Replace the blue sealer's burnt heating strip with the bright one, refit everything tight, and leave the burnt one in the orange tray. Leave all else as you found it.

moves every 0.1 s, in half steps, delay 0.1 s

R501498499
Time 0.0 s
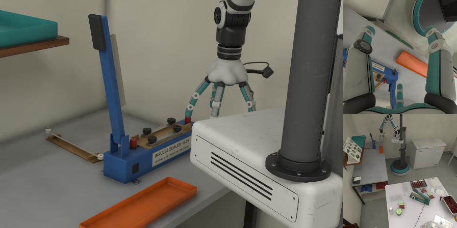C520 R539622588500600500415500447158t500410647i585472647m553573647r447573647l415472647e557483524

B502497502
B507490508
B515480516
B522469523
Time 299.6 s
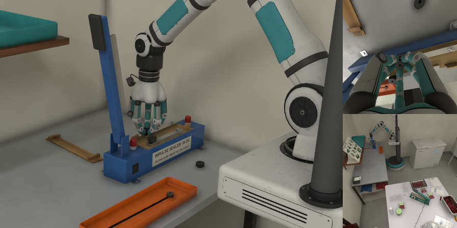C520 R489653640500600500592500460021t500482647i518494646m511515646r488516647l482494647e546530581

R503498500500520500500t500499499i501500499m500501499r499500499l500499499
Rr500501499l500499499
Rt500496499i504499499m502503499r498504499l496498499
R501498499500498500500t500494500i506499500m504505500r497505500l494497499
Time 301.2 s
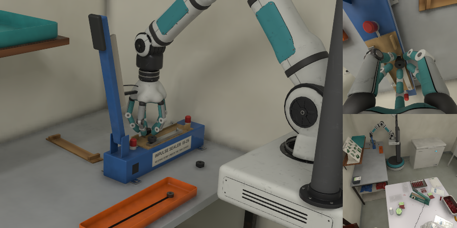C520 R489653640500600500522500597035t500474646i524492646m515521647r485521647l475492647e546530581

R501498499500394500500
R503498500500394500500
R503498500500396500500
R503498500500396500500
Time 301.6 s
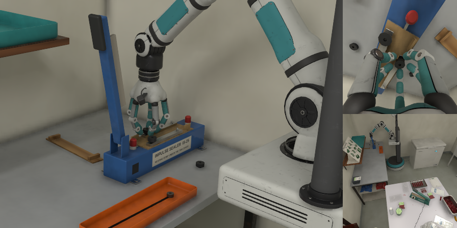C520 R489653640500600500447500585035t500474646i524492646m515521647r485521647l475492647e546530581

R501498499500394500500
R503498500500394500500
R503498500500394500500
R501498501500394500500
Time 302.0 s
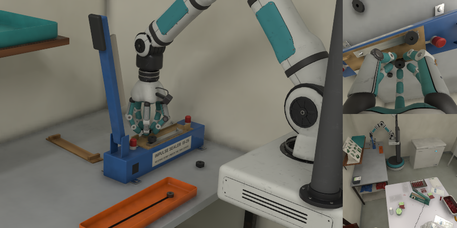C520 R489653640500600500403500523035t500474646i524492646m515521647r485521647l475492647e546529581

R500498500500394500500
R501498499500396500500
R504498498500396500500i499500500m499499500r501499500
R503498500500394500500t500504500i496501500m497497500r503496500l504502500
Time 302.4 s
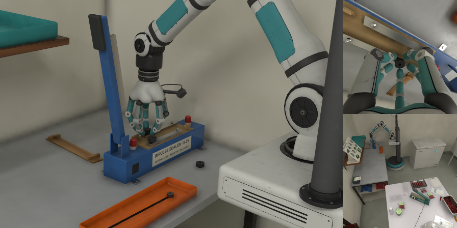C520 R489653640500600500414500448035t500474646i524492646m515521647r485521647l475492647e546530581

R503498500500394500500t500507501i493502500m495494500r503495500l507503500
R503500500501394501500t500509501i495502500m497496500r503495500
R503500500501394501500t500505500i495502500m497495500r504495500l505502500
R503498500500420500500t500502500m498498500r502497500
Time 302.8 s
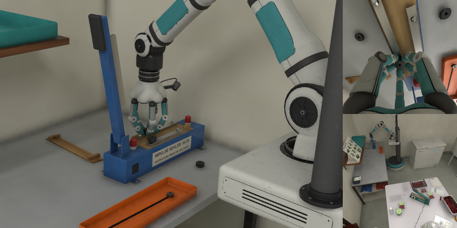C520 R489653640500600500476500403024t500481648i519494647m512516647r488516647l481494647e546529581

R501498499500498500500t500505497i495502497m496494497r504495497l506502497
R501498499500570500500t500509495i490503494m493490493r507491493l511504493
R501498499500602500500t500512493i486505491m490486490r509488490l515506490
R503496500500606500500m491488491r508489492l513505492
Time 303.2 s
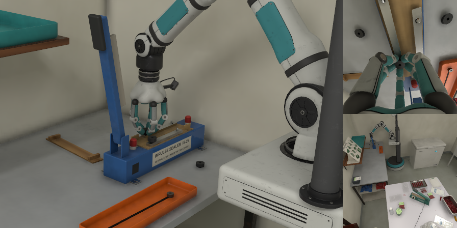C520 R489654640500600500466500406020t500482647i517494646m511515647r490515646l483494646e546530581

R503496500500606500500i488504493
R501496499500606500500t500510494
R501496499500606500500
R501496499501606501500
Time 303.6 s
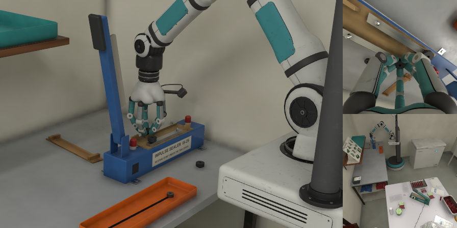C520 R489654640501600500410501457020t500482646i517494646m511515646r490515646l483494646e546530581

R501496499501606501500
R503494500499606501500
R501496501499606501500
R500496500500606500500
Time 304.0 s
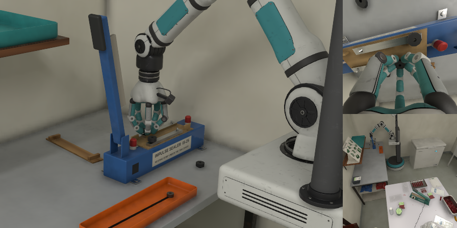C520 R489654640500600500406500534020t500482646i517494646m511515646r490515646l483494646e546530581

R501494499500606500500
R503494500500606500500
R503496500500606500500
R503496500500604500500t500510495m490488492r506488493l512506493
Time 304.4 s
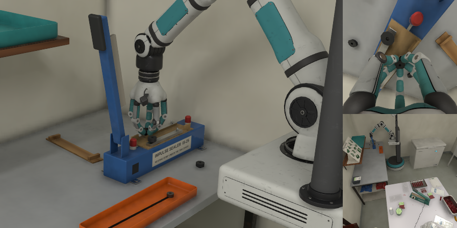C520 R489654640501600500457500590020t500482646i517494646m511515646r490515646l483494646e546530581

R503494500501604501500
R503494500501606501500
R503496500500606500500
R501496501499606501500
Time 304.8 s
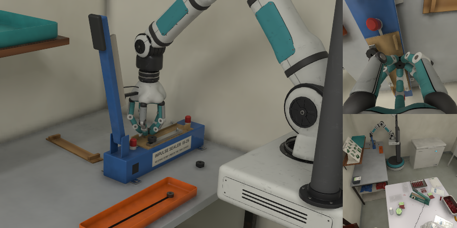C520 R489654640500600500533500595020t500482646i517494646m511515646r489514646l483495646e546530581

R503494500500606500500
R503494500500606500500
R503496500500606500500
R503494500500606500500
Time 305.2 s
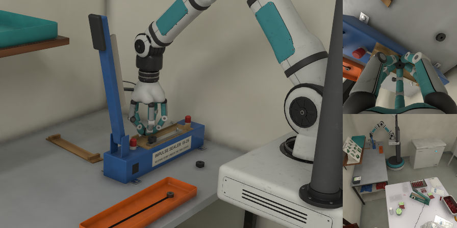C520 R489654640500600500590500544020t500482646i517494646m511515646r489514646l483495646e546530581

R503494500500606500500
R503496500500606500500
R503496500501606501500t500509495i491505495m491490492r504490494l511503494
R503494500500578500500t500507496i494506496m491492494r501491496l509501496
